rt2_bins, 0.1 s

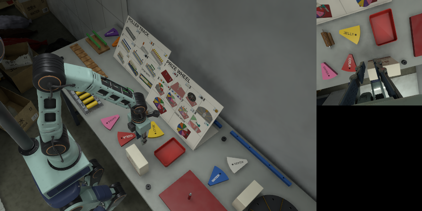R 355 -131 139, 0 0 -100, 0 -100 0, 30. Base. Camera 37 -647 1223, 38 46 -80, 78 -62 1

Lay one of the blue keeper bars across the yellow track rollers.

0 128 128 128 128 128 128 199 131 113 128
